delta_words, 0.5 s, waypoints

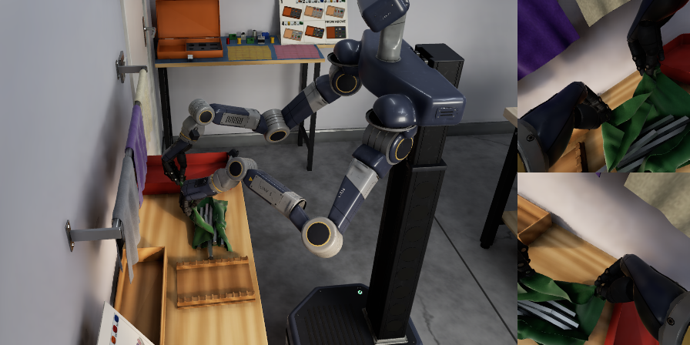R -247 935 1404, 15 98 -16, -98 14 -12, 0, tips 15 41 125, 25 50 126, 4 50 125, -13 47 121, -27 49 110. L -193 940 1268, -24 96 17, 97 25 -2, 0, tips 15 -44 124, 23 -50 126, 4 -47 126, -12 -47 122, -28 -48 110. Base. Camera 1057, 1 54 84, 100 -1 0

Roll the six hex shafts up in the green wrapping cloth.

R left 24 down 6 away 4 tipleft 2t502520491i495487494m501495497r500500500l500500500 L left 49 down 1 near 30 ccw 4 tipright 11t502482493i498510496m501506497l500500500
